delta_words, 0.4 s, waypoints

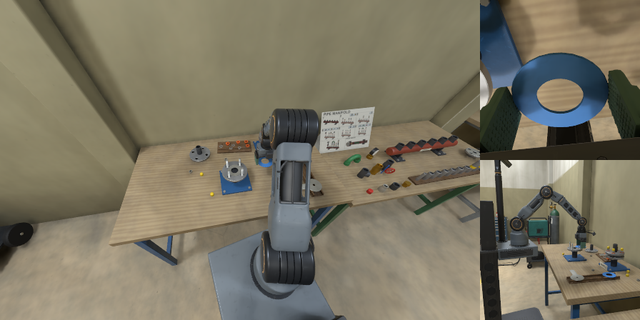R 135 629 574, 0 100 0, 98 0 18, 85. Base. Head -21 48. Camera 1610, 0 74 67, 100 0 0

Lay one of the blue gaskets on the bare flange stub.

R left 148 up 34 near 20 tipaway 0 close 10
